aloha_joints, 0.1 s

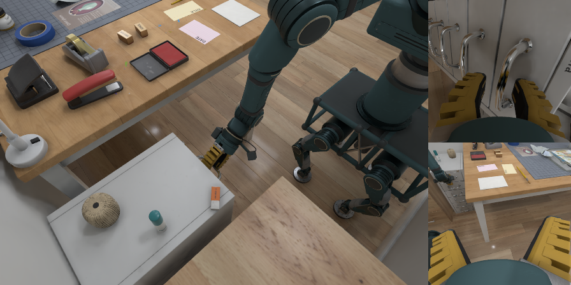R joints 15 42 -1 113 71 48 15, 536 -112 932, 24 85 -46, 97 -18 18, 87. L joints 67 81 3 80 29 -54 -102, 272 664 551, 0 76 -65, -1 65 76, 39. Torso joints 110. Camera -29 908 1260, 42 -36 -83, -66 -75 -1
[1.173, 1.415, 0.049, 1.403, 0.501, -0.946, -1.777, 0.45, 0.256, 0.733, -0.025, 1.979, 1.233, 0.829, 0.263, 1.00, 0.110]

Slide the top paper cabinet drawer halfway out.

[1.173, 1.414, 0.049, 1.404, 0.501, -0.946, -1.777, 0.00, 0.257, 0.733, -0.025, 1.979, 1.233, 0.830, 0.263, 1.00, 0.110]
